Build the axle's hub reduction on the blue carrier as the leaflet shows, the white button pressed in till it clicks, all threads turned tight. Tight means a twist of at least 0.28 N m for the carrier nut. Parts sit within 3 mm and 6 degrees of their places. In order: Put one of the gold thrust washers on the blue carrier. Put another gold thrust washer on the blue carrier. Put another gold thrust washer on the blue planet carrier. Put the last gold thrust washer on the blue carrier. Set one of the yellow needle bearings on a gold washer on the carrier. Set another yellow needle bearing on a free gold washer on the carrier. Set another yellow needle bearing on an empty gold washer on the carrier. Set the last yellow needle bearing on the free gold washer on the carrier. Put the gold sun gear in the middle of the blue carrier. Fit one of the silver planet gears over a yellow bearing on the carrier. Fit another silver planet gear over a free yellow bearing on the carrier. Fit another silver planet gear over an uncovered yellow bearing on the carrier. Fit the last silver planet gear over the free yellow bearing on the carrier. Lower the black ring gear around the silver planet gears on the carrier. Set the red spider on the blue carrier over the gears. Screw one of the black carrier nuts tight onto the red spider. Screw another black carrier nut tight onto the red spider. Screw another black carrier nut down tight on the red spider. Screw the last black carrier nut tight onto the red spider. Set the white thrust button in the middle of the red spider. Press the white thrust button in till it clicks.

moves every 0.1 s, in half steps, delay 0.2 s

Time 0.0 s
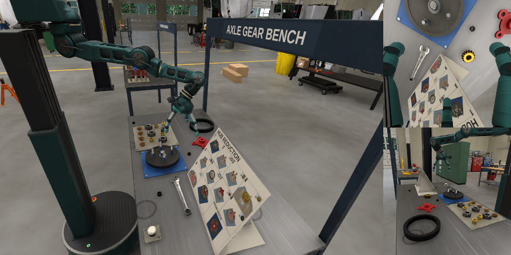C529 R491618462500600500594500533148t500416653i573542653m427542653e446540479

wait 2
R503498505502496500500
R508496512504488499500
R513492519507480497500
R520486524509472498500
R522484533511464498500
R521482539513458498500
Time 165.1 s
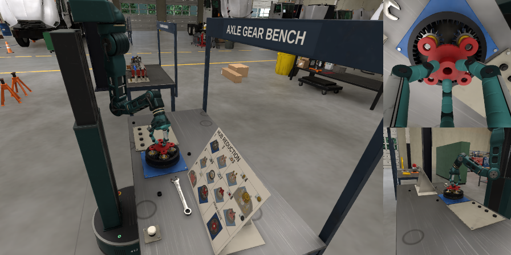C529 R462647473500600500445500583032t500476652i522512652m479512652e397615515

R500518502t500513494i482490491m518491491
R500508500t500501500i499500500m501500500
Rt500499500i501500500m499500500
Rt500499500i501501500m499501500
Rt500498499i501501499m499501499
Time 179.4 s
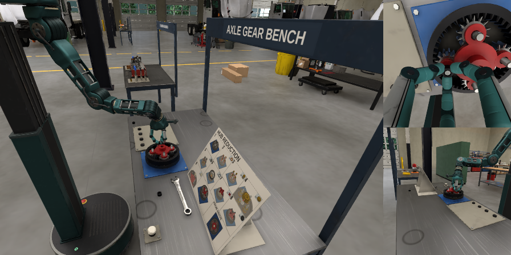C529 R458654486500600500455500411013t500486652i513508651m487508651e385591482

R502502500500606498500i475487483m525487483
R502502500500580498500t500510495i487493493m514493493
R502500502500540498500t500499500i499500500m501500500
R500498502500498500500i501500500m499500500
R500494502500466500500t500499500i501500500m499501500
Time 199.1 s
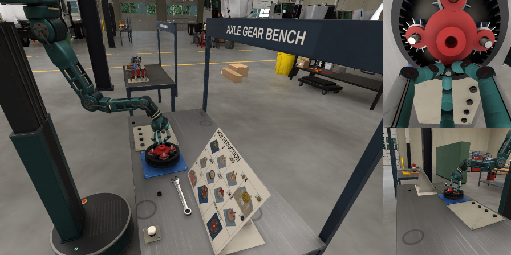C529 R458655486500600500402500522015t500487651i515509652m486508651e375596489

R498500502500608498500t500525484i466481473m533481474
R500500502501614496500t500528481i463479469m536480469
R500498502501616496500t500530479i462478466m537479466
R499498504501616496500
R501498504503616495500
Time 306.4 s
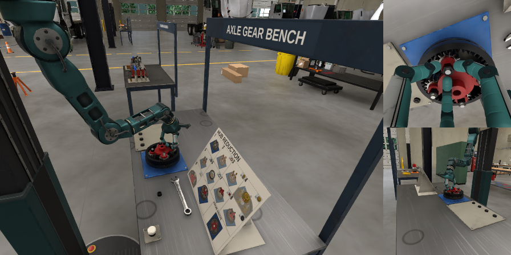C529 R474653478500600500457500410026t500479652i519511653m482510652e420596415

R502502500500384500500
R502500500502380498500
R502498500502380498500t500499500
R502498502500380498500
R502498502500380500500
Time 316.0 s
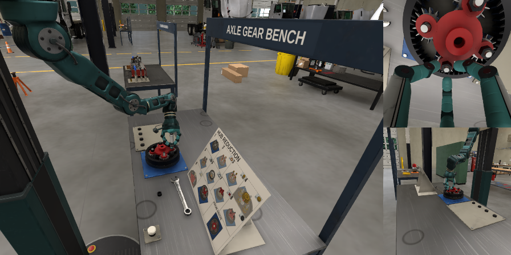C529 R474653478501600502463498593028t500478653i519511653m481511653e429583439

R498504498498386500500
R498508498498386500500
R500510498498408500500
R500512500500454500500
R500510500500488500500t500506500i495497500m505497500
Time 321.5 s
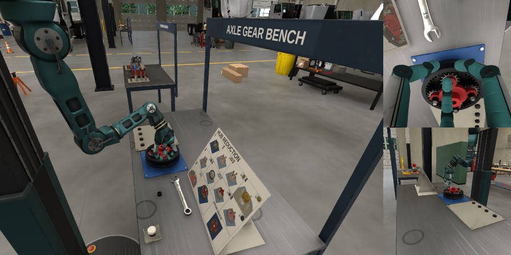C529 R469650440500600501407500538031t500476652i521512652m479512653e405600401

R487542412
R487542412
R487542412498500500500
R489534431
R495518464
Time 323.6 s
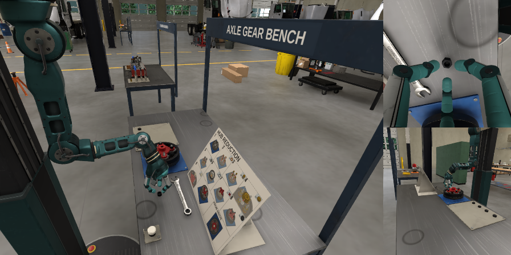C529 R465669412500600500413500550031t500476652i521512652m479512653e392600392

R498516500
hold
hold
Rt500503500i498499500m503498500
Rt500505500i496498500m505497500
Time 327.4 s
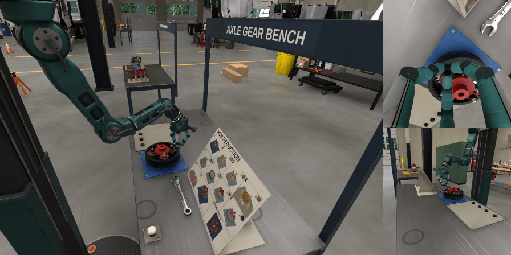C529 R486646468500600499409500458013t500486651i514508651m488507651e421595415

B490500500
R500500500 B476500500
B462500500
B456500500
B460500500
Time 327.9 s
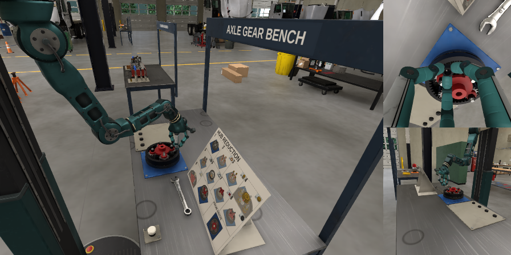C529 R481647466499600500409500458013t500486651i514508651m488507651e413595413

B473500500
hold
hold
hold
hold
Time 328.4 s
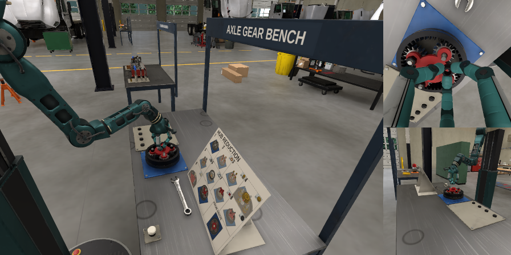C529 R463645461501600501409501458013t500486651i514508651m488507651e400596409

hold
hold
hold
hold
hold
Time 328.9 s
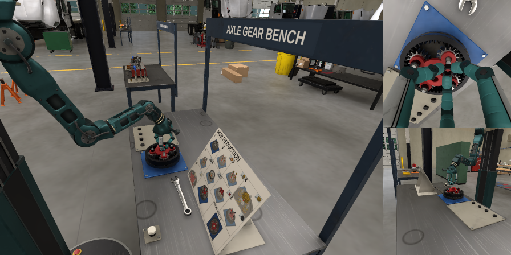C529 R465646461501600500409501458013t500486651i514508651m488507651e401596409

hold
R502516498500488500500
R502528498500478500500
R502522498500484500500
R504508501500494500500
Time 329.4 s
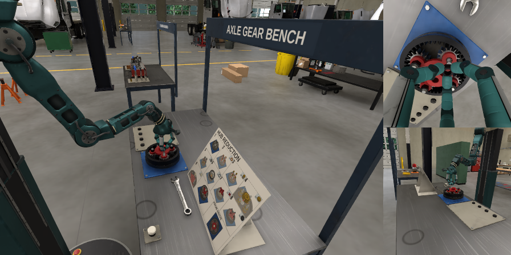C529 R466649462500600500412500452013t500486651i514508651m488507651e402595409

hold
hold
hold
hold
R496500499
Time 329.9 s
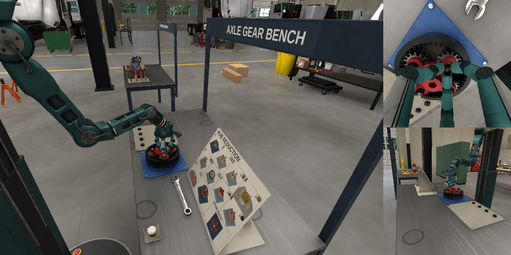C529 R467651462500600500414500448013t500486651i514508651m488507651e402595409

R496500499
hold
hold
R502500498
R502502498
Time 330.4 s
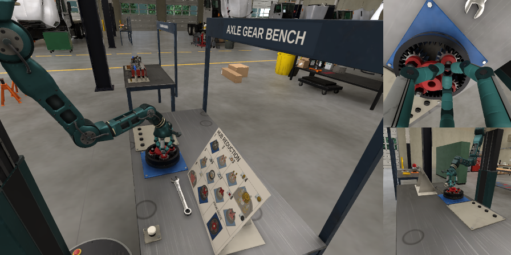C529 R466651461500600500414500448013t500486651i514508651m488507651e401596409

R500506498
R500512500500498500500
R500516500
R498520500
hold
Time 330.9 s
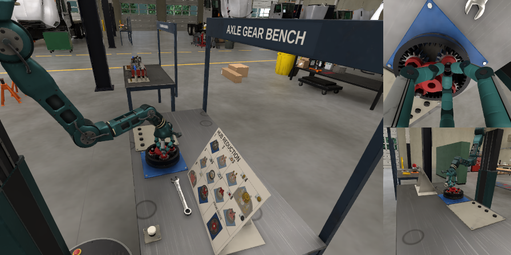C529 R467651461500600500415500448013t500486651i514508651m488507651e402595409

hold
R496506497
R495494497
R495494497
hold
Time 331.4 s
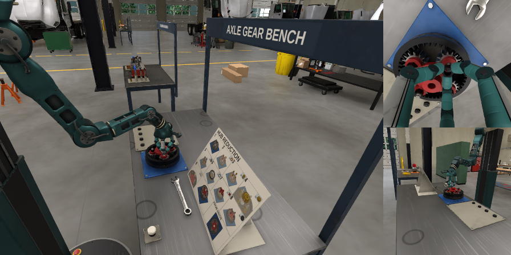C529 R466651461500600500415500448013t500486652i514508651m488507651e401596408

hold
hold
hold
hold
R504500503
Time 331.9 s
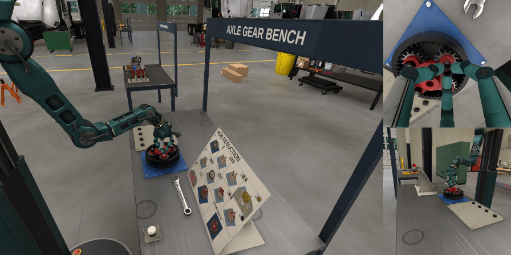C529 R466651461500600500415500447013t500486652i514508651m488507651e401596408

R504500503
hold
hold
hold
hold
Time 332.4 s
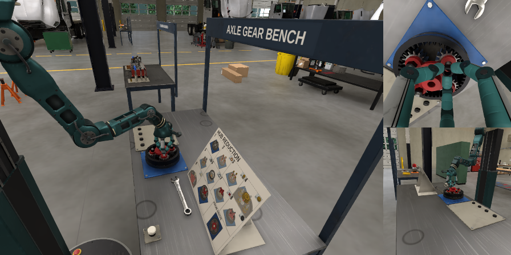C529 R466651461500600500415500447013t500486652i514508651m488507651e401596409

R500506498
R500510498
R500514500
R500516500
hold
hold
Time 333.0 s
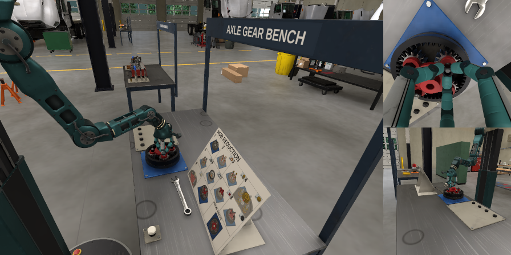C529 R466653461500600500415500447013t500486652i514508651m488507651e401596409

hold
R502500498500542500500
R502500498500584500500
R502500498500604500500
R502500498500610500500
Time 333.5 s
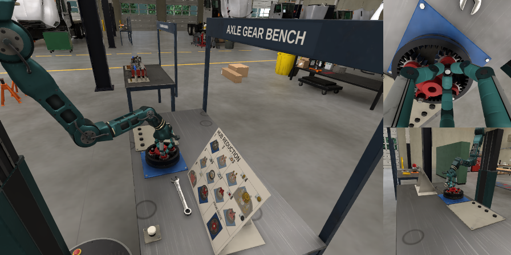C529 R466654461500600500403500475013t500486651i514508651m488507651e402595411

R500500498500614498500
R500500498503616496500
R500500498502616498500
R500500498504616499500
R500500498504616501500
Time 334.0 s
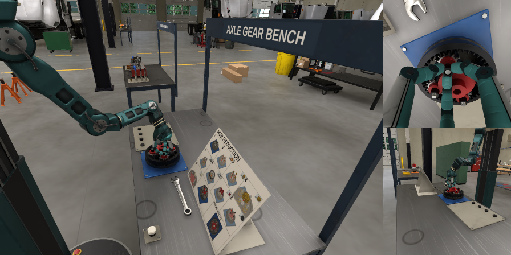C529 R466654461502600502430500571013t500486651i514508651m488507651e409588423

R500500500504614503500
R500500500504614503500
R500500500504616503500
R500500500504616503500
R500500500504614503500
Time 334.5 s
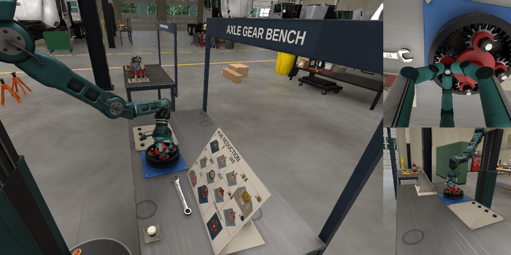C529 R466654461503600502529497596013t500486651i514508651m488507651e424574433

R500500500505614503500
R502500500506616501500i476487485m525486482
R502500502505616503500
R502500502505614503500
R502502502504614501500
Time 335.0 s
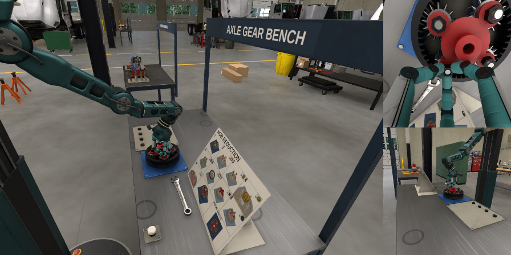C529 R466654461503600502598496520013t500486651i514508651m488507651e431573427

R502502502504616501500
R502500502504616503500
R504500503503616505500
R504502501501614504500
R504500501500614502500
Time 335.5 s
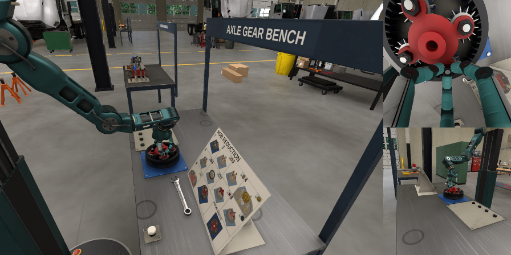C529 R466654461502600501564500423013t500486651i514508651m488507651e420587413

R504500501498614502500
R504502501498616502500
R502502500500612500500
R502500500500604498500
R502500500500582498500t500511495i486492492m515492491
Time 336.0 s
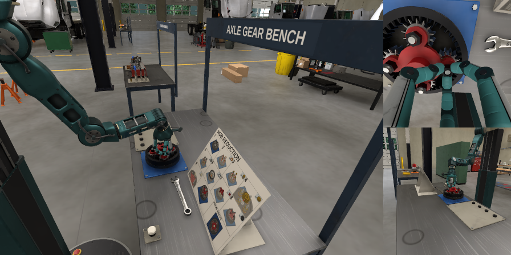C529 R466654461499600499464499407013t500486651i514508651m488507651e406595408

R502500498500542498500t500501499i498499499m502499499
R502496498500502498500t500499500i501500500m499500500
R500492498500468500500t500499500i501501500m499501500
R500492498500440502500t500498500i501501500
R500496498500414502500t500498499i502501499m499501499
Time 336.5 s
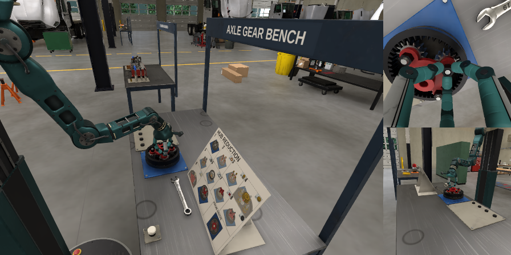C529 R466653461500600500441500420018t500484652i515509652m485509652e403596407

R500500498500396500500t500497499i503501500m498501499
R500500500500386498500i502501500
R500500500502380498500t500498500
R500500500502378498500
R500500500500380498500t500499501m499501501
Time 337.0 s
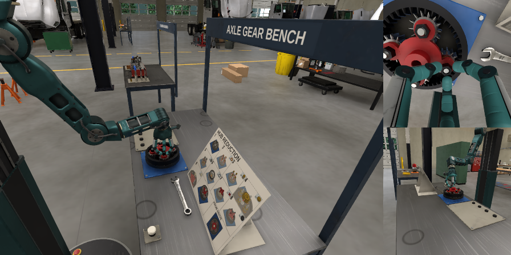C529 R466653461502600500531500405023t500481651i517510652m483510651e414591410

R500500502498380498500t500499501i501501501
R500500502498380498500t500499501
R500498502498380498500
R500498502496382497500t500499500
R500498502496382497500
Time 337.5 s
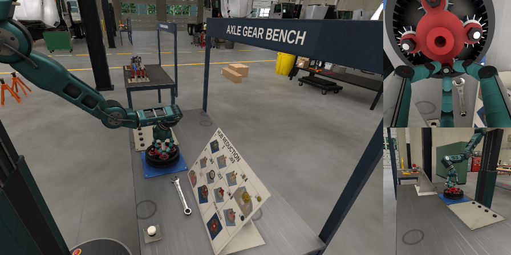C529 R466653461503600503599497486026t500479652i518511652m482511652e428578422

R500500502496382497500
R498500500496380497500
R498498500496380497500
R498500500495380497500
R500500502496380497500
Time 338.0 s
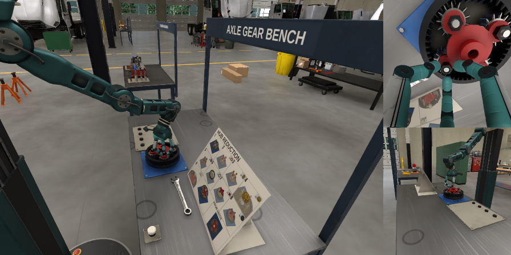C529 R466653461503600503557496582026t500478652i518510652m482511652e428571433

R500500502496380497500m499500500
R498502500497380495500
R498502498496380497500
R498500498496382499500
R500500498496380501500
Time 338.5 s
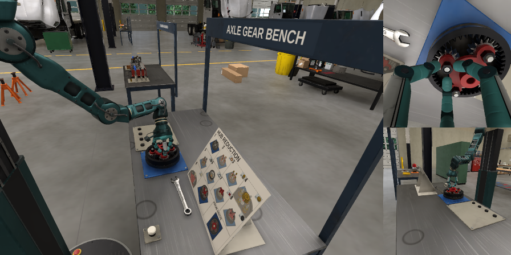C529 R466653461502600502450499587027t500478652i518511653m481511652e413585426

R498500500496380501500
R498500500498382500500
R498502498500382500500
R498506498500390500500
R502506500500400498500t500501500i498499500m501500500
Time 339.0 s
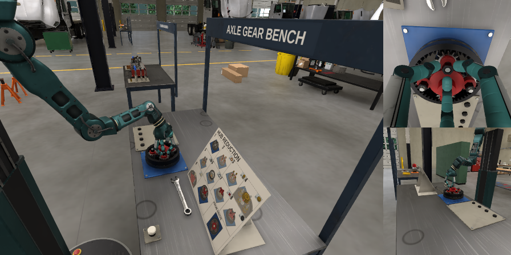C529 R466653461499600500400499494026t500478652i518511653m482511652e402594413

R502506500500434498500t500504500i496497500m504498500
R502504498500474500500
Rt500504500i495497500m504498500
Rt500504500i495497500m504498500
R500500500500500500500t500504500i499500500m499500500
